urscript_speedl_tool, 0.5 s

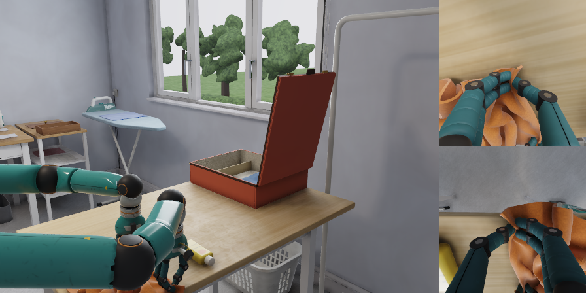R -133 605 870, -2 100 -2, -71 -2 -70, 0, tips 0 -4 145, 12 11 146, -12 12 146. L -277 604 993, -5 100 -2, 90 6 43, 0, tips 0 6 146, 12 -9 146, -12 -10 146. Base. Camera 624, 0 25 97, 100 1 0

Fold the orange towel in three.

speedl(in_tool([-0.007, 0.000, -0.068, 0.05, 0.01, 0.02]), a=5) # right
rq_move(255) # right
set_thumb([0.000, 0.000, 0.000]) # right
set_index([0.000, 0.000, 0.000]) # right
set_middle([0.000, 0.000, 0.000]) # right
speedl(in_tool([0.033, 0.013, -0.074, -0.08, 0.00, -0.17]), a=5) # left
rq_move(255) # left
set_thumb([0.000, 0.000, 0.000]) # left
set_index([0.000, 0.000, 0.000]) # left
set_middle([0.000, 0.000, 0.000]) # left
set_base([0.000, 0.000, 0.000])
